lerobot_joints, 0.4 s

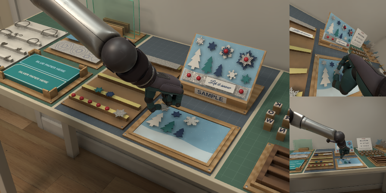R joints 19 89 -67 96 136 56 -86, 346 -491 50, 3 -4 -100, 63 -77 5, 7, tips 18 31 107, 18 61 108, 6 44 67, -10 41 60, -22 41 54. Torso joints 813. Base. Camera -425 -611 644, 80 18 -58, 21 -98 -2
{"j1.pos": 19.0, "j2.pos": 88.8, "j3.pos": -66.7, "j4.pos": 96.3, "j5.pos": 135.7, "j6.pos": 56.3, "j7.pos": -86.5, "grip.pos": 7, "thumb_x.pos": 18.0, "thumb_y.pos": 30.8, "thumb_z.pos": 106.8, "index_x.pos": 18.4, "index_y.pos": 61.4, "index_z.pos": 108.2, "middle_x.pos": 6.1, "middle_y.pos": 44.2, "middle_z.pos": 66.6, "ring_x.pos": -9.8, "ring_y.pos": 41.3, "ring_z.pos": 59.6, "little_x.pos": -21.6, "little_y.pos": 40.6, "little_z.pos": 53.9, "t1.pos": 813.5, "forward.pos": 0.0, "left.pos": 0.0, "turn_left.pos": 0.0}

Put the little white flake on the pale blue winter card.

{"j1.pos": 34.0, "j2.pos": 93.8, "j3.pos": -67.6, "j4.pos": 81.4, "j5.pos": 134.8, "j6.pos": 57.3, "j7.pos": -86.9, "grip.pos": 0, "thumb_x.pos": 17.9, "thumb_y.pos": 33.8, "thumb_z.pos": 104.8, "index_x.pos": 19.0, "index_y.pos": 57.4, "index_z.pos": 106.1, "middle_x.pos": 6.1, "middle_y.pos": 44.2, "middle_z.pos": 65.6, "ring_x.pos": -9.9, "ring_y.pos": 41.9, "ring_z.pos": 59.0, "little_x.pos": -21.6, "little_y.pos": 40.6, "little_z.pos": 52.9, "t1.pos": 814.7, "forward.pos": -0.2, "left.pos": 0.1, "turn_left.pos": 0.0}
